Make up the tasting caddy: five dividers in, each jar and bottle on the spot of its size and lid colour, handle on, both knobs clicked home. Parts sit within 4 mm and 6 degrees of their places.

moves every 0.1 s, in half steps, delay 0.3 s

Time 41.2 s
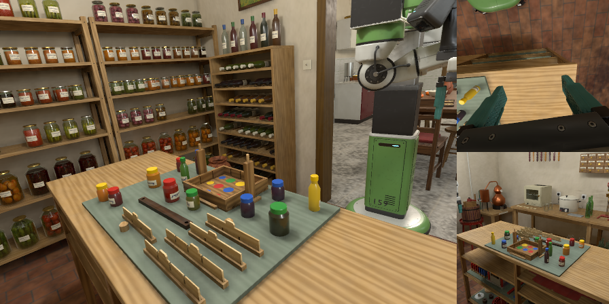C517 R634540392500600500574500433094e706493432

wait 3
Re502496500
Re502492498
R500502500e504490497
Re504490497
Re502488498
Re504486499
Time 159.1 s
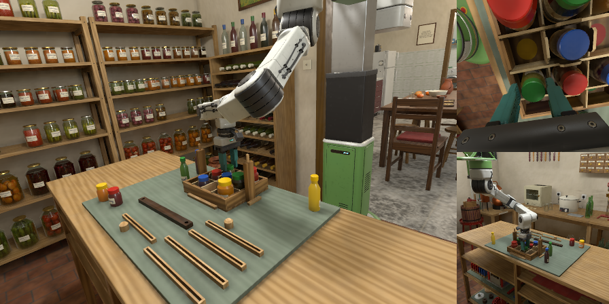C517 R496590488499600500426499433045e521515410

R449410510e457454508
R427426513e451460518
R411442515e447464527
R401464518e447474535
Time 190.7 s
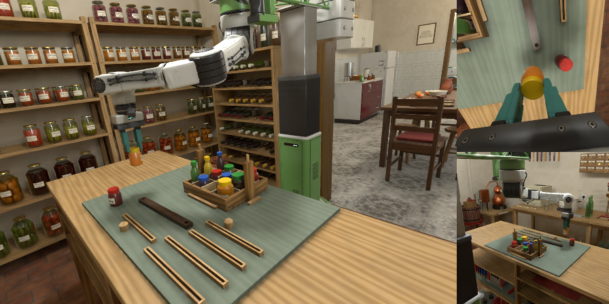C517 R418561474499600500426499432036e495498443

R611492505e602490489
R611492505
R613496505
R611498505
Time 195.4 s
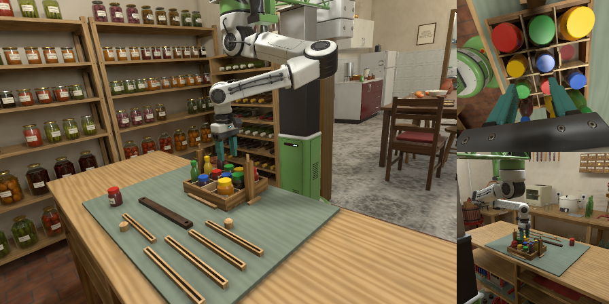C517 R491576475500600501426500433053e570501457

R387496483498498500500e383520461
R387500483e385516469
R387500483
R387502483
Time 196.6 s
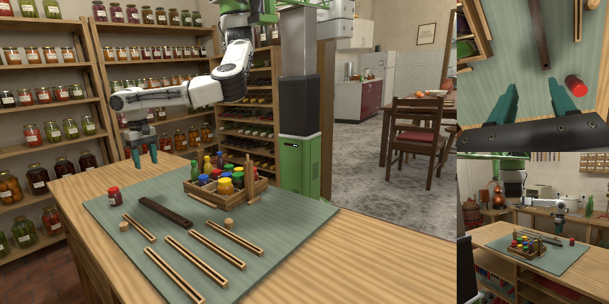C517 R418576465500600501427501432053e498509446

R409534483
R437536487
R467532492
R488520493
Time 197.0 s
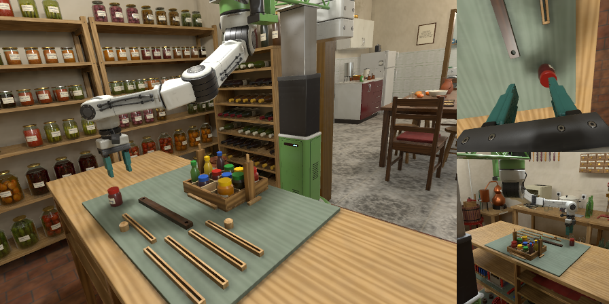C517 R396581462500600501427501432053e477509454

hold
R501500498498500500500
hold
R501502498
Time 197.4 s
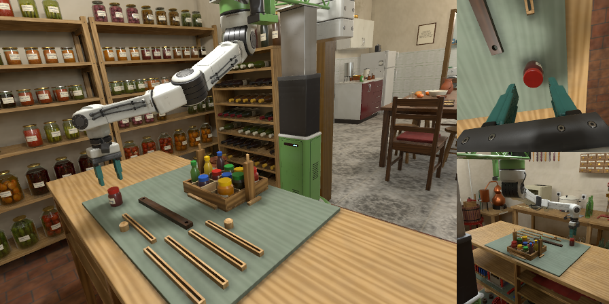C517 R392586461500600501427500432053e473511457

R501516496498502500500
R503532495
R502538500
R500534500e494508508
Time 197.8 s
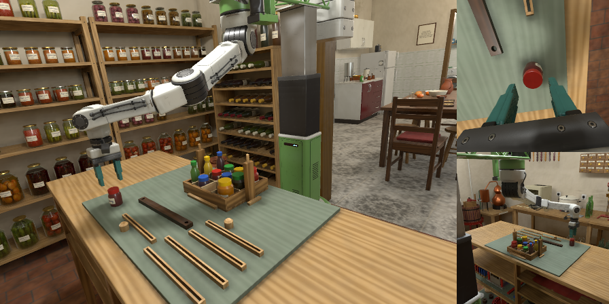C517 R392587460500600500426500432053e473511457

R500520500
hold
hold
R500500500500500500460
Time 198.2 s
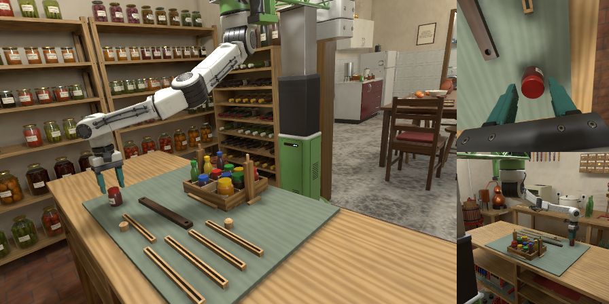C517 R392594460500600499426499432053e472513459

R500500500500500500460
R500498500500500500460
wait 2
R500500502500500500460
R500500502500500500461
hold
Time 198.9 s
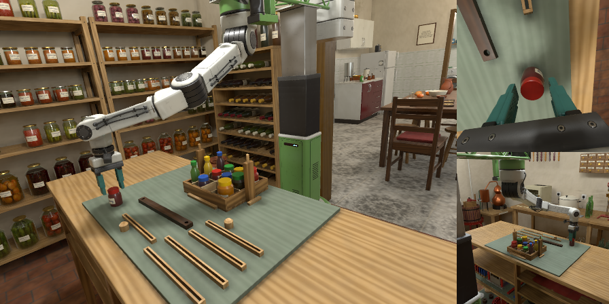C517 R392594460500600499426499432044e472513459

R502498500
R502482500
R506464500
R522440499
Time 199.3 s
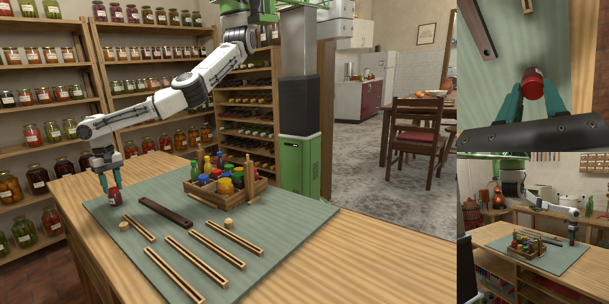C517 R392594460500600499426499432036e472513459

R545426497
R569430497
R586444497e583480454
R596458497
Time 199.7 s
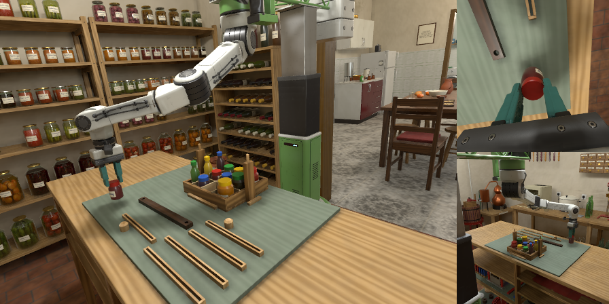C517 R397583460499600499426499432036e479509453

R602468495
R604476497
R604480497
R606486496
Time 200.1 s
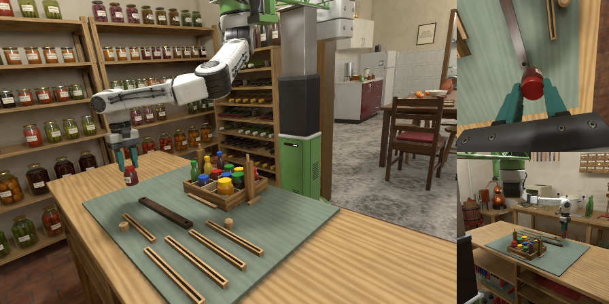C517 R416573459499600499426499432036e498507445

R606490494e603490493
R606492496
R606494496
R606496496
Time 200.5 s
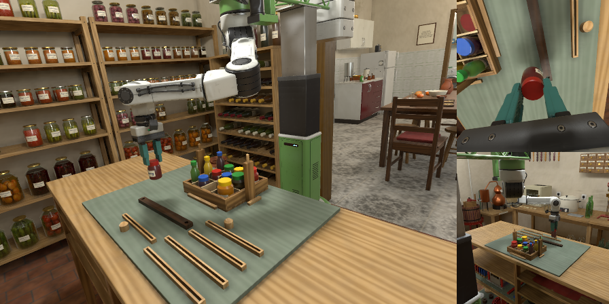C517 R439570458499600499426499432036e520506442

R606498496
R606500496
R604506495
R592518496
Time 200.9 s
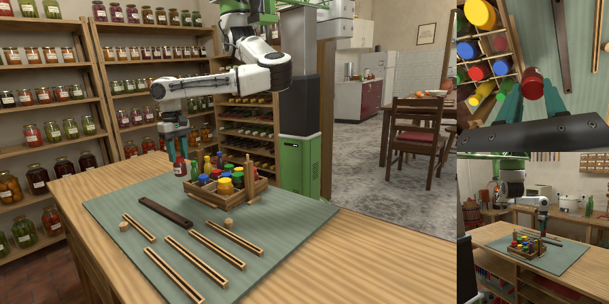C517 R461569457499600499426499432036e543505445

R576528498
R545532499
R518530500
R502518500
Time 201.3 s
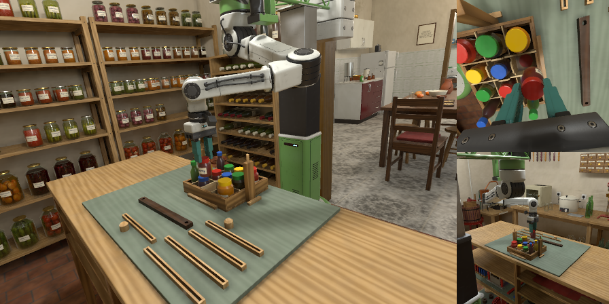C517 R481573456499600499426499433036e563504454

hold
hold
R500506500
R498514500500500502500
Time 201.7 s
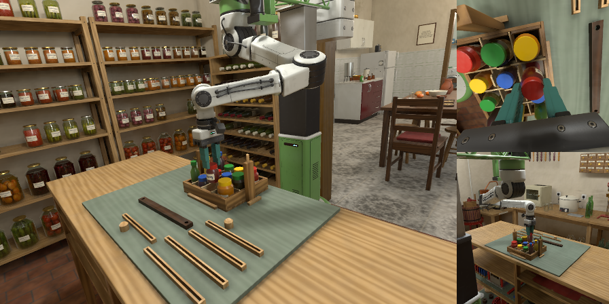C517 R483577456500600499426499432036e565506456

R498524500
R500532500
R502538500
R500540500
R500536500
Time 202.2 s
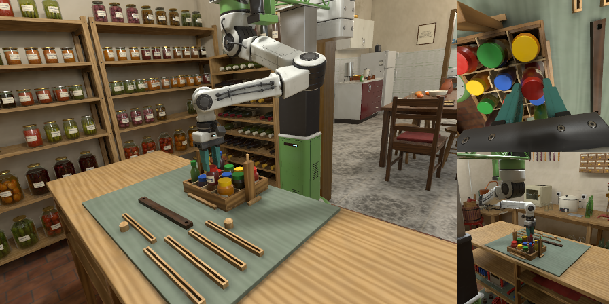C517 R483581456499600500426499432036e565509457

R500526500
R500518500
R500512500
R500506500
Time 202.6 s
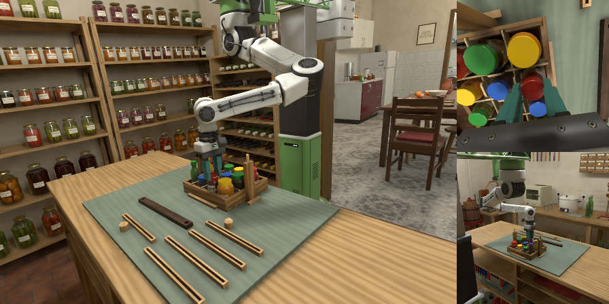C517 R483589456499600500426499433036e564512458

R500504500500500500510
hold
hold
hold
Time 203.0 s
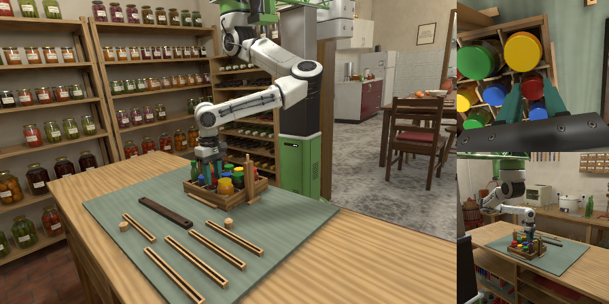C517 R483592456499600500426499432036e564513458

hold
hold
hold
hold
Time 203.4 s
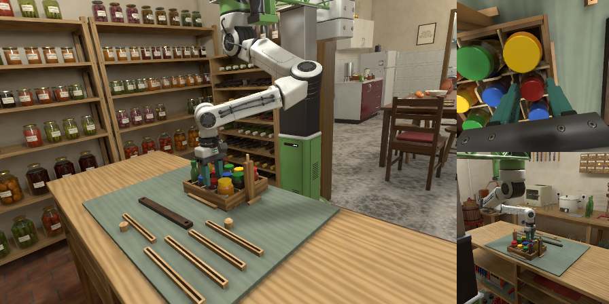C517 R483592456499600500426499432046e564513458

R500482502
R498464500500500500495
R486448493e491472480
R468442487
R440450476500498500500
R419466467500496500500
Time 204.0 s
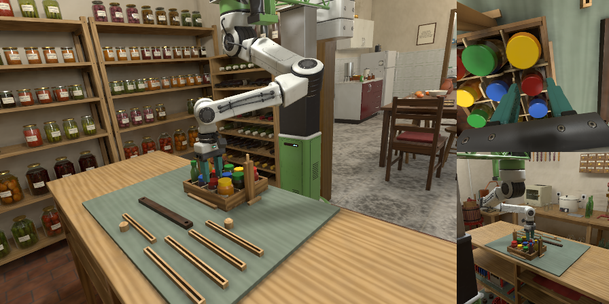C517 R482586455499600500426499432046e563510456

R408482463500496500500
R406492462500496500500
R405500460500496498500
R408508461500496500500
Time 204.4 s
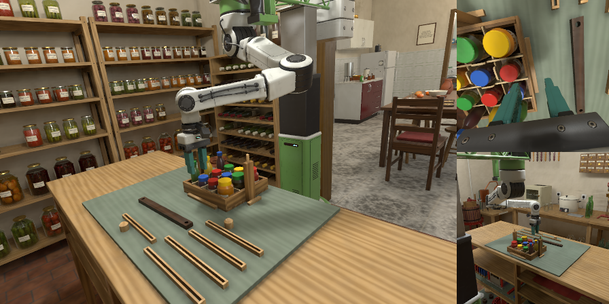C517 R466578449499600500428499431041e549508449

R415518466498496500500e414502486
R429526470498496500500
R453530479
R479530489
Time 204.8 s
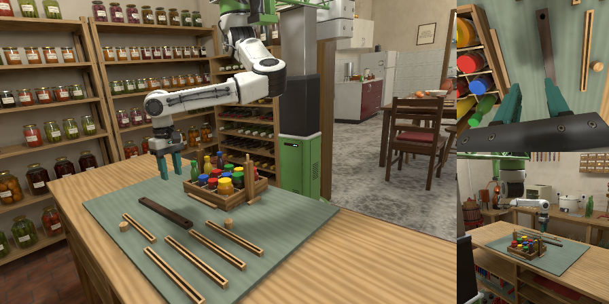C517 R447580441500600500430500429041e529509444

R493518496
hold
hold
hold
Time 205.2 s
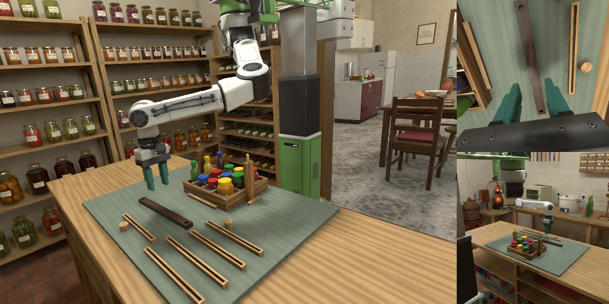C517 R440585438500600500430500428041e521511444

hold
R502512500
R502528500
R502552500
R500570500
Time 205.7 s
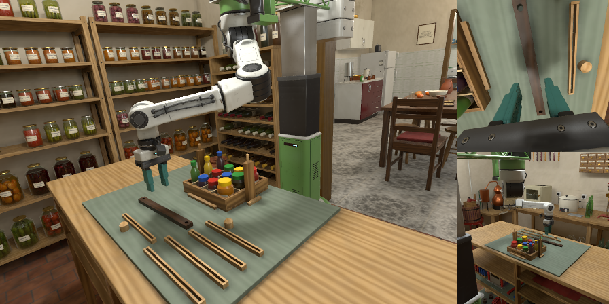C517 R440586438500600500430500428041e521512445

R500574500
R500568500e485526514
R500550500
R500532500
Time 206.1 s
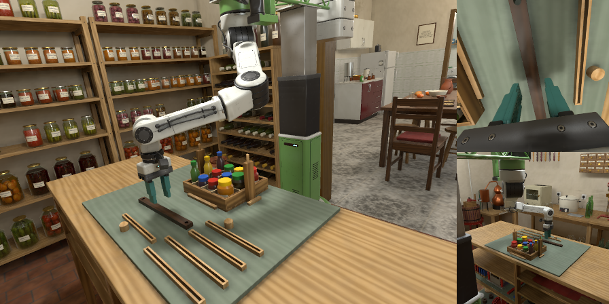C517 R440599438500600500431500428041e520519448

R500516500500500500500
R500504500
hold
R502498500500500500460
